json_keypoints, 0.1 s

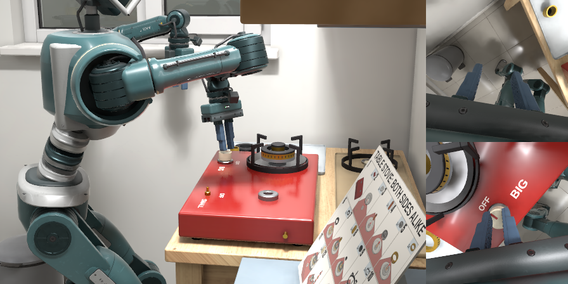R 377 18 125, 9 -19 -98, -91 -41 0, 17. L 328 399 234, 0 1 -100, 33 -95 -1, 46. Base. Camera -94 -1648 602, 24 93 -26, 97 -25 -1
{"right": {"points": [366.5, 40.5, 242.8, 393.9, 25.7, 125.5, 360.2, 10.7, 125.3]}, "left": {"points": [327.9, 398.6, 354.1, 338.5, 367.9, 233.9, 316.8, 430.7, 234.3]}, "base": [0.0, 0.0, 0.000]}

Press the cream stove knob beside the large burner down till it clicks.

{"right": {"points": [366.5, 40.5, 240.3, 393.9, 25.7, 123.0, 360.2, 10.7, 122.8]}, "left": {"points": [327.7, 398.8, 353.9, 338.3, 368.1, 233.7, 316.6, 430.9, 234.1]}}
